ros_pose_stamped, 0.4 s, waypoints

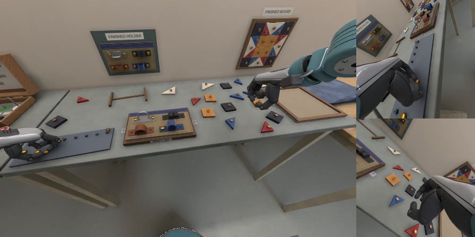R 473 -309 132, 0 0 -100, 100 0 0, 4, tips 18 33 107, 18 61 108, 6 44 74. L 474 401 6, 0 0 -100, -71 71 0, 2, tips 18 -34 106, 19 -58 108, 7 -43 66. Base. Head -9 46. Camera 206 -12 381, 69 -11 -72, -15 -99 0
right_pose: {position: {x: 0.4730, y: -0.3089, z: 0.1316}, orientation: {x: -0.708, y: -0.706, z: -0.001, w: 0.001}}
right_gripper: {position: 0.0044}
right_thumb: {thumb_x: 0.0179, thumb_y: 0.0328, thumb_z: 0.1065}
right_index: {index_x: 0.0179, index_y: 0.0607, index_z: 0.1082}
right_middle: {middle_x: 0.0064, middle_y: 0.0436, middle_z: 0.0745}
left_pose: {position: {x: 0.4744, y: 0.4007, z: 0.0057}, orientation: {x: -0.383, y: 0.924, z: -0.001, w: 0.002}}
left_gripper: {position: 0.0020}
left_thumb: {thumb_x: 0.0180, thumb_y: -0.0339, thumb_z: 0.1057}
left_index: {index_x: 0.0186, index_y: -0.0585, index_z: 0.1079}
left_middle: {middle_x: 0.0066, middle_y: -0.0434, middle_z: 0.0661}
base: {forward: 0.0000, left: 0.0000, turn_left: 0.000}
head: {pan: -0.153, tilt: 0.798}

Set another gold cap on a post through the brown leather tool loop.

right_pose: {position: {x: 0.4730, y: -0.3090, z: 0.1317}, orientation: {x: -0.708, y: -0.706, z: -0.001, w: 0.001}}
right_gripper: {position: 0.0040}
right_thumb: {thumb_x: 0.0180, thumb_y: 0.0328, thumb_z: 0.1065}
right_index: {index_x: 0.0178, index_y: 0.0605, index_z: 0.1080}
right_middle: {middle_x: 0.0063, middle_y: 0.0430, middle_z: 0.0741}
left_pose: {position: {x: 0.4811, y: 0.3418, z: 0.0215}, orientation: {x: -0.428, y: 0.904, z: -0.001, w: 0.001}}
left_gripper: {position: 0.0000}
left_thumb: {thumb_x: 0.0182, thumb_y: -0.0388, thumb_z: 0.1035}
left_index: {index_x: 0.0196, index_y: -0.0526, index_z: 0.1047}
left_middle: {middle_x: 0.0066, middle_y: -0.0433, middle_z: 0.0637}
